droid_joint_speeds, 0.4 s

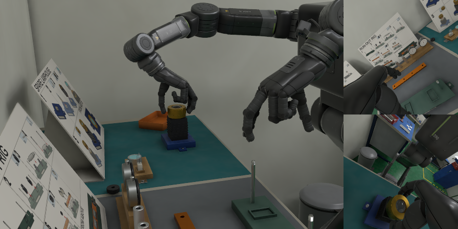R joints 99 14 -111 55 -47 104 46, 485 -114 113, 1 0 -100, -99 13 -1, 63, tips 14 8 124, 24 85 125, 6 85 126, -10 40 66, -21 39 59. L joints 22 69 11 116 69 -93 20, 411 430 216, 0 0 -100, -100 0 0, 96, tips 15 12 123, 23 -106 124, 6 -106 125, -10 -40 66, -21 -39 60. Torso joints 302. Base. Camera 746 1104 471, -19 -94 -29, -98 21 -4

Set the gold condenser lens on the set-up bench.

[0.09, 0.64, 0.00, 0.75, 0.24, -1.19, 1.66, 0.39, 0.002, 0.008, 0.000, 0.000, -0.010, 0.000, 0.000, -0.007, -0.003, 0.000, 0.000, 0.000, 0.000, 0.000, 0.000, 0.00, 0.00, 0.00, 0.00, 0.00, 0.00, 0.00, 0.00, 0.000, 0.000, 0.000, 0.000, 0.000, 0.000, 0.000, 0.000, 0.000, 0.000, 0.000, 0.000, 0.000, 0.000, 0.000, 0.000, 0.000, 0.000, 0.000]
